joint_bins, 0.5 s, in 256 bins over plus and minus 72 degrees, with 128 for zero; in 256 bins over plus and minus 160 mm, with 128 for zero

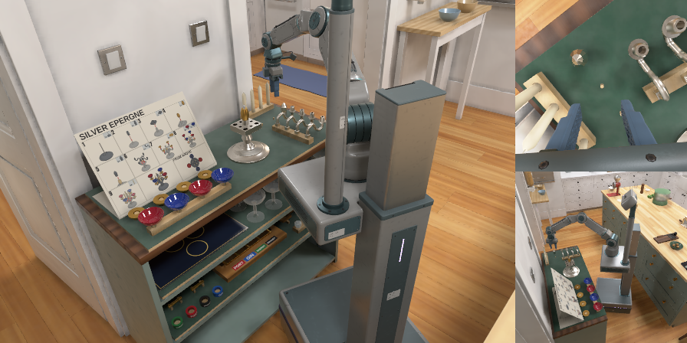R joints 14 51 27 70 -23 64 -71, 695 12 146, 0 0 -100, -100 7 0, 45. Torso joints 547. Base. Camera -857 610 839, 79 -25 -55, -34 -94 -7

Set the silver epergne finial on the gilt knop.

133 142 129 115 122 128 101 105 128 128 128 128
